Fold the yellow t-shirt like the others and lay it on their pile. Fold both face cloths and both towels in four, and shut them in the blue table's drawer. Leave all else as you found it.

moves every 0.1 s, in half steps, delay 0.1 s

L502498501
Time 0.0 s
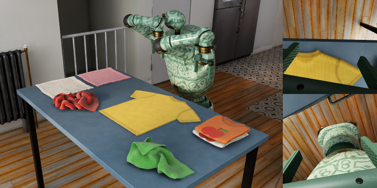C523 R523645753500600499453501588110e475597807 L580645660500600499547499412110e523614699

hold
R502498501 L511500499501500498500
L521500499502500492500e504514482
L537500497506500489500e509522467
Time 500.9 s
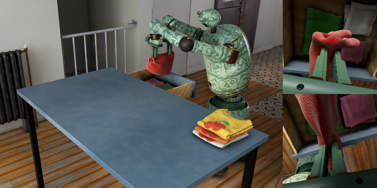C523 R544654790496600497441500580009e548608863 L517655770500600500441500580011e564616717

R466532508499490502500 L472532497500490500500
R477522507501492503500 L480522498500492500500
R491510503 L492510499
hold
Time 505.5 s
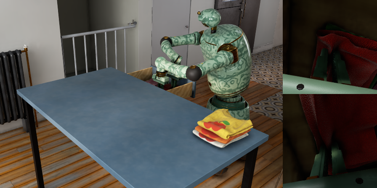C523 R554712771495600497435499576008e543645843 L529713750499600500435499576010e574655693

hold
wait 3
R508502494498500499522 L506500494500502500520
R512502489 L511500487
R511500491
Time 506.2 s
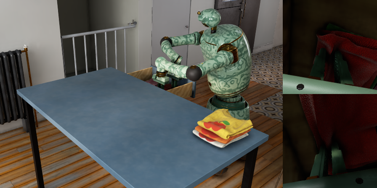C523 R555712770495600496435500576030e543646842 L530713748500600500436499577030e575655692

L503500497
L502500501
hold
hold
hold
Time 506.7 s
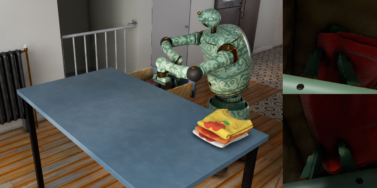C523 R556712769496600496435500576030e544646841 L530713748500600500436499577030e575655691

R506498494500500500520 L506498494498500499520
R511498487 L513498487
R509498490 L509498490
hold
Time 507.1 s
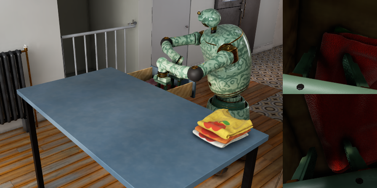C523 R557712768496600496435500576050e544645840 L532713746500600500436500577050e576654690

hold
hold
hold
hold
R501484498 L500482500
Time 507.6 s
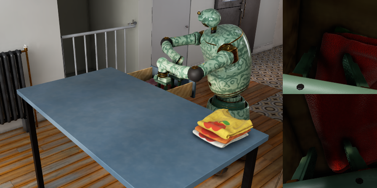C523 R557712768496600496435500576050e544645839 L532713746500600500436500577050e576654690

R501464498 L500464500
R502444501 L503444499
R501430503 L502430501
R499424502 L501424503
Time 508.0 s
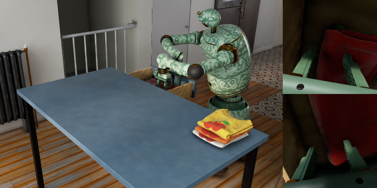C523 R557701768496600496435500576050e543638840 L532702746500600500436500577050e576648689

R497422501 L499422504
R497422503e503456505 L499422504
R497422503e503458505 L499422504e494462506
R496424505500502500500 L498424506
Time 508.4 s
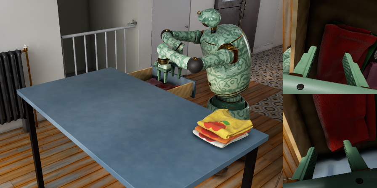C523 R556684768496600496435500576050e544628841 L531685747500600500436500577050e574639690

R496426505 L496428505
R497438503 L496438505
R499456502 L499456504
R499478502 L499478502
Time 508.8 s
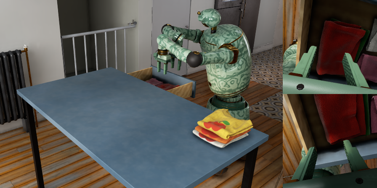C523 R556672769495600496436500577050e545621842 L530673748500600500436500577050e573632691

hold
L502498501
hold
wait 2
R503500516500500500460 L509494490500502500500
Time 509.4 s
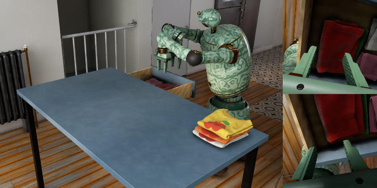C523 R555671769496600496436500577050e545619842 L530672748500600500436500577050e573630692

R505500535500500500460 L520490483500504500500
R509500557500500500460 L533484475500506500500
R510500575500500500488 L541480469500508500500
R510504581e496510578 L545476466500508500500
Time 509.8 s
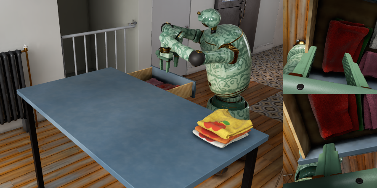C523 R557671780495600496436500577000e544619853 L536669743500600500439500579050e578629686

R510506581500500500500e500512580 L547476465500508500500
R510508581e504512579 L548476463500510500500
R510508579499500502500e508514578 L548478463498510499500
R510514579499500504500 L545478466499510497500
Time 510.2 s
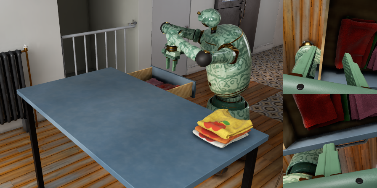C523 R558672796495600495436500577000e544622866 L545664736499600500444499583050e584627679

R510520579497500503500 L542478467499508497500
R511526575497500503500 L542480467500508500500
R510534568497500503500 L542480467500508500500
R507548551496500505500 L545478464498510499500
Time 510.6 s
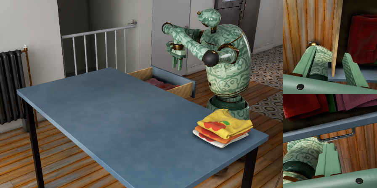C523 R560679814491599492436500577000e550627889 L555659728499600500450499587050e596625671

R505564531496500505500 L548476463498510499500
R500574513498500506500 L543478465501508498500
R496574499499500504500 L536482472501508498500
R494560494499500504500 L525488481
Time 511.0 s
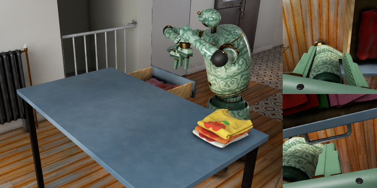C523 R560692817488599490436500577000e552634894 L563655721500600501455499589050e604624667

R494542494 L514492488498504499500
R495522496
L503498499500500500500
hold
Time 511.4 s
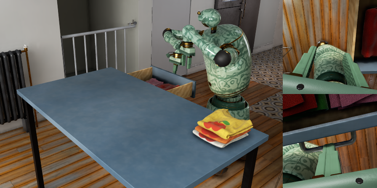C523 R559700816487599489436499577000e551639893 L566654719500600500458500591050e608623665

hold
hold
R495500496497500501500
R489502490
R487502487
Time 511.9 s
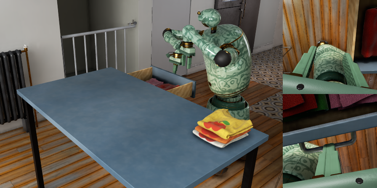C523 R558700816486598489436500577000e551639893 L566654719500600500458500591050e608623665

R487500487499500502500
R485500487
R483500486497500501500
R475500479497500503500
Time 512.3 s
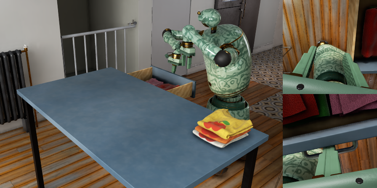C523 R556700814486598489436500577000e550640891 L566654719500600500458500591050e608623665

R468500475496500505500
R464500469496500505500
R459498466496500505500
R452498459496498507500
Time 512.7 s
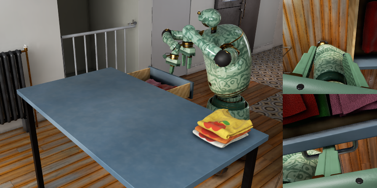C523 R549700808484598487436500577000e548640886 L566654719500600500458500591050e608623665

R447498456493500508500
R444498452493500508500
R439498449493500508500
R437498446493500508500e489512461
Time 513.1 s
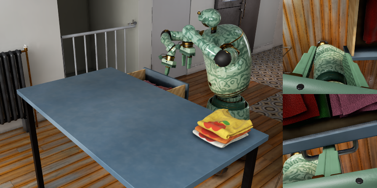C523 R539700799480597484436500577000e545641879 L566654719500600500458500591050e608623665

R437498446493500508500e489512461
R437498446493500508500e490510459
R436498446493500508500
R436496446493498508500
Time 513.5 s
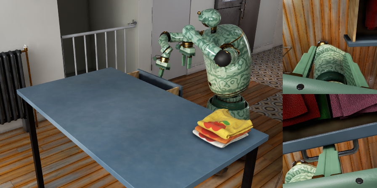C523 R526700789476595480436500577000e543643870 L566654719500600500458500591050e608623665

R437496446493498508500
R439496449493500508500
R441496449493500508500
R444496451495500509500
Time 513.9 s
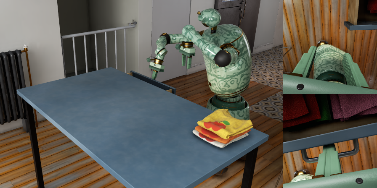C523 R514701778473593477436500577000e542644861 L566654719500600500458500591050e608623665

R446496453495500509500e498494453
R449496456493500508500e500494456
R452496459494500506500
R459494464496500507500
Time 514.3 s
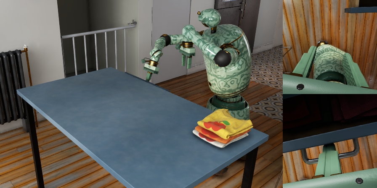C523 R504701770469592474436500577000e542643853 L566654719500600500458500591050e608623665

R462494467496498507500
R467494471
R471494474496500505500
R476496477496500505500
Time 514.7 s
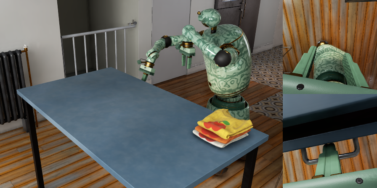C523 R497701764467590473435500576000e543644845 L566654719500600500458500591050e608623665

R479496481496500505500
R487496489
hold
hold
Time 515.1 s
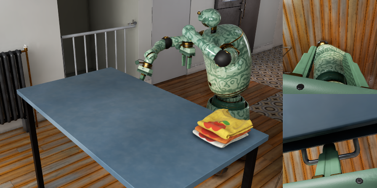C523 R493701761465589471436500577000e544645841 L566654719500600500458500591050e608623665

R492496493
R487496489
R485496487
R487496487
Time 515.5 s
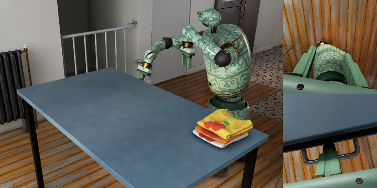C523 R492700760465589471436500577000e544645839 L566654719500600500458500591050e608623665

R489496490
R492496491
R492496493
hold
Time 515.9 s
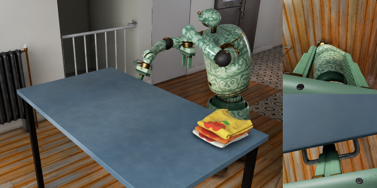C523 R490700758466590472436500577000e545645836 L566654719500600500458500591050e608623665

hold
R503488503499500502540 L500500500500500500540
R517478514500500500540 L500500500500500500540
R535468528501500498540 L502500501500500500540
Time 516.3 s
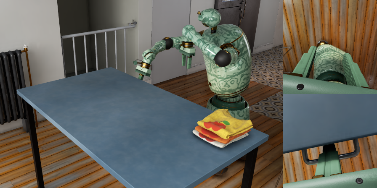C523 R491699758466590472436500577021e544643838 L566654719500600500458500591070e608623665

R546456540503500497540 L502498501500500500524
R549450545507500492540 L502498501
R546448546511500487535
R544446546511500485500
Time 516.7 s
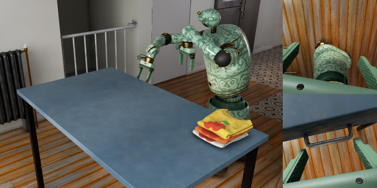C523 R500690767469592475436500577100e542635849 L566654719500600500458500591110e608623665

R544446546511500487500
R542444545510500489500
R542444547510500489500e504464533
R540442546507500490500
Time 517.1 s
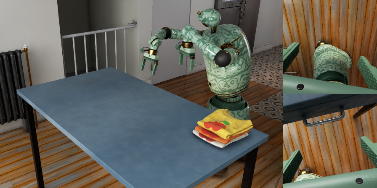C523 R508678776477596482436499576110e543626856 L566654719500600500458500591110e608623665

R538444544507500490500
R533454536507500492500
R526466525
R514482515503500497500
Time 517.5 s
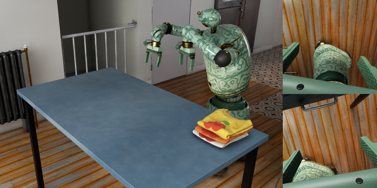C523 R515669784482597486435500576110e544620861 L566654719500600500458500591110e608623665

hold
hold
hold
hold
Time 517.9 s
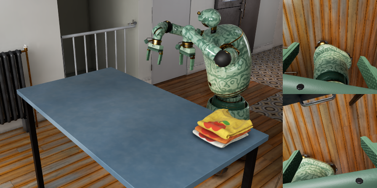C523 R517666786484598487435500576110e545619862 L566654719500600500458500591110e608623665

hold
hold
hold
hold
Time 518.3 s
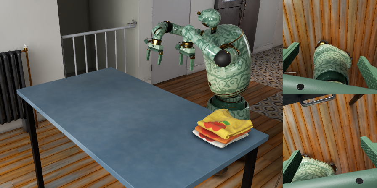C523 R517666786484598487435500576110e545619862 L566654719500600500458500591110e608623665

hold
hold
hold
hold
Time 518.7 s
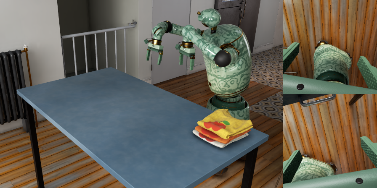C523 R517666786484598487435500576110e545619862 L566654719500600500458500591110e608623665

done
